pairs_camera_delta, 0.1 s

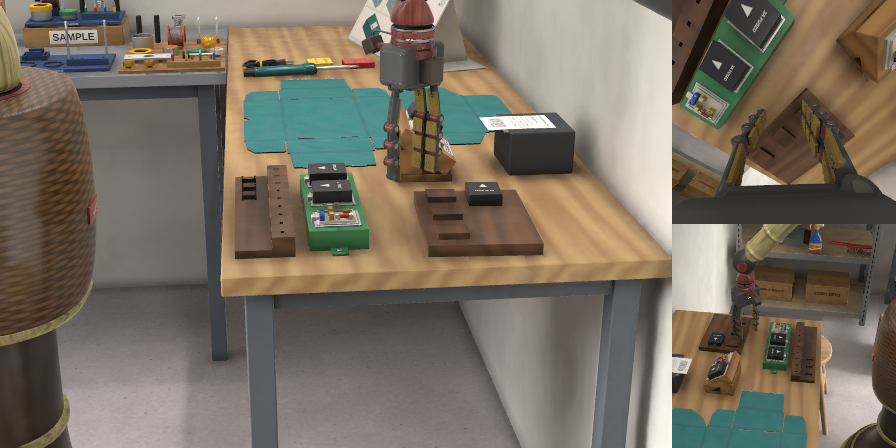R 110 -93 1674, 0 93 36, 69 -26 67, 59. Base. Camera 603, -1 -93 -36

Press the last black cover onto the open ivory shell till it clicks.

position x=+43 y=+0 z=+6 rotation rx=+0.4 ry=+16.1 rz=+5.5 grip=+1 | base forward=+0 left=+0 turn_left=+0.0
